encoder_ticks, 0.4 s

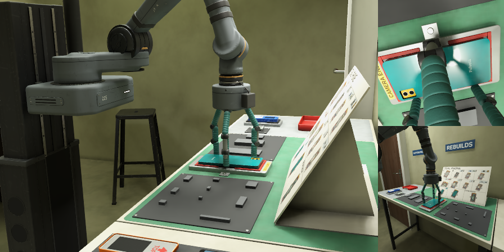R joints -37 47 40 121 -5 21 45, 505 42 22, 1 0 -100, -86 -50 -1, 108. Torso joints 806. Base. Camera 781 -1026 358, -34 91 -22, 94 34 -3
1622,2583,2506,3420,1988,2293,2556,108,806,0,0,2048

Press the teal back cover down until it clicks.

1622,2582,2501,3422,1987,2297,2555,122,806,0,0,2048
